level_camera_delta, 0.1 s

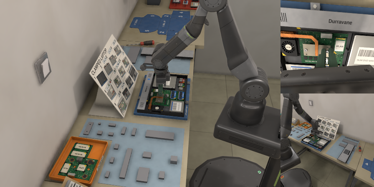R 81 899 1194, 0 100 -1, 2 1 100, 7. Base. Camera 1744, -1 60 80, 100 2 0

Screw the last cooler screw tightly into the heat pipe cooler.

R500501500500500500510 B500500500
